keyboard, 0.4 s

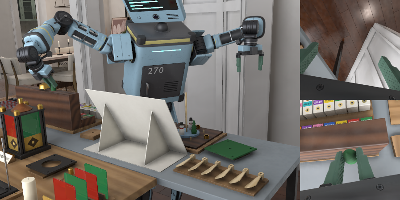R -495 300 1638, 32 79 52, 85 0 -52, 23. L 499 270 1707, 0 100 0, 97 0 25, 110. Base. Camera 551, -1 24 97, 100 4 0

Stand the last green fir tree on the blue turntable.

R> d109 r8 s34 e6 x23
